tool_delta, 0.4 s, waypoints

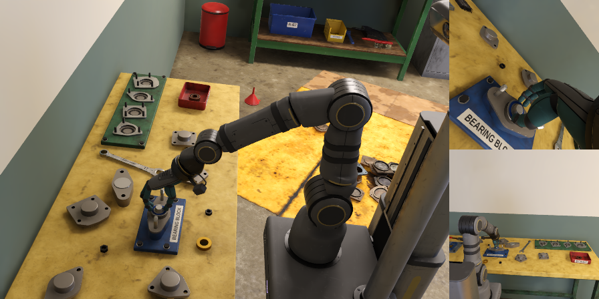R -79 773 816, -1 100 0, -100 -1 4, 25, tips 13 23 104, 20 60 105, 5 60 105. Base. Camera 836, 6 58 81, 99 -11 0

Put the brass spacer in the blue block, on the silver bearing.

R507484461501500519537t500480500i500515500m500515499 B500500500
